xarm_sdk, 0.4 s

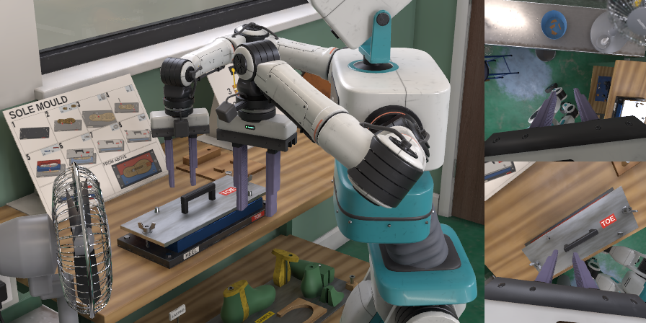R 482 -114 145, 0 0 -100, -98 -21 0, 38. L 301 321 288, 1 0 -100, 91 -42 0, 45. Base. Camera 273 1585 887, 4 -92 -38, -100 -4 -1
right.set_servo_cartesian([481.5, -113.8, 145.1, 179.9, -0.1, -78.1])
right.set_gripper_position(249)
left.set_servo_cartesian([300.5, 320.5, 288.0, 179.7, -0.1, 64.9])
left.set_gripper_position(296)
base.move(0.0, 0.0, 0.0)

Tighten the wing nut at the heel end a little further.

right.set_servo_cartesian([518.3, -66.7, 139.6, 179.9, -0.2, -45.5])
base.move(-0.1, 0.1, 0.0)
